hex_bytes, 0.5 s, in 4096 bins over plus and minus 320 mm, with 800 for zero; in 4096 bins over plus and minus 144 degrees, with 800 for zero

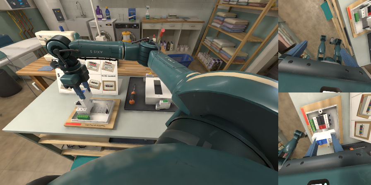R -257 327 334, 0 100 -1, 6 1 100, 44. L -335 169 25, 0 100 0, 71 0 71, 110. Base. Head -45 44. Camera 496, 0 70 72, 100 0 0

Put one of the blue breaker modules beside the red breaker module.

7FB80C869800800800AFF800800800800800800000800800800800800
